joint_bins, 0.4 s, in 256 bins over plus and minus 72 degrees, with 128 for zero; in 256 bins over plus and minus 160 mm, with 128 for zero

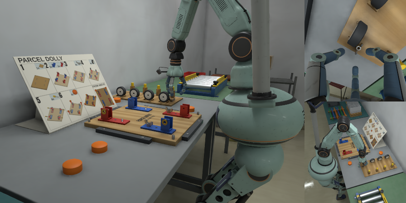R joints 19 22 130 7 21 62, 328 -123 865, 0 0 -100, 4 -100 0, 59, tips 0 -38 146, 33 19 146, -32 19 146. Torso joints 273. Base. Camera -85 1037 1114, 41 -88 -24, -90 -43 2

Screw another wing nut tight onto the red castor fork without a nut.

128 129 128 128 127 128 106 128 128 128 128 128 128 128 128 128 128 128 128 128
